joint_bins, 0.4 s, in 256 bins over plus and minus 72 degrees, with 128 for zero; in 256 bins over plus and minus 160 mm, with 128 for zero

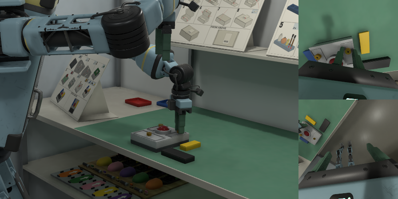R joints 108 35 -68 102 -82 113 -111, 445 -168 1172, 0 0 -100, 0 -100 0, 110. L joints 91 22 -98 61 -96 72 -129, 579 180 839, 1 1 -100, 16 -99 -1, 27. Torso joints 486. Base. Camera 214 -1504 1362, 14 96 -23, 99 -14 2

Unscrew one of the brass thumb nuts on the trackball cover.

128 128 128 128 128 128 128 255 128 128 128 128 128 128 91 27 128 128 128 128
